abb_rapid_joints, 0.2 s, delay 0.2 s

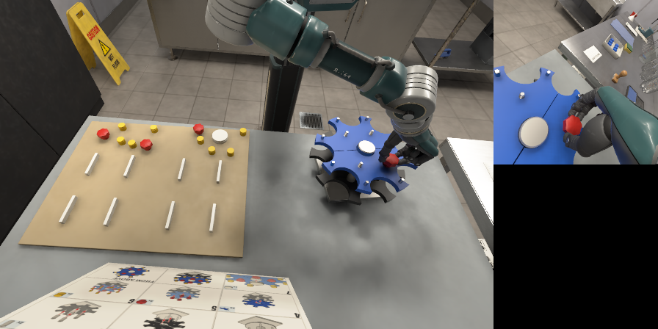R joints 89 24 -107 89 105 -44 -29, 517 70 155, -1 -9 -100, 7 99 -9, 27, tips 16 25 124, 25 66 125, 6 67 125, -10 41 57, -21 41 52. Torso joints 821. Base. Camera 808 -357 611, -58 13 -81, 17 98 4
MoveAbsJ [89.4,23.8,-106.6,89.2,105.1,-44.3,-29.0], vmax, fine, tool0;
g_MoveTo 26.5;
Set_thumb [16.0,25.1,124.3];
Set_index [24.8,66.0,125.4];
Set_middle [5.9,67.2,125.2];
Set_ring [-9.7,41.1,57.4];
Set_little [-21.5,40.8,51.8];
Set_torso [820.8];
Set_base [0.0,0.0,0.0];

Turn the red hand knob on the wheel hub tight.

MoveAbsJ [93.3,24.5,-112.2,99.5,71.6,-40.5,32.1], vmax, fine, tool0;
g_MoveTo 11.8;
Set_thumb [17.5,47.9,117.4];
Set_index [22.5,53.7,121.7];
Set_middle [5.5,54.8,120.5];
Set_ring [-10.1,42.4,56.2];
Set_little [-21.1,40.9,51.6];
Set_torso [822.6];
Set_base [0.0,-0.1,0.0];
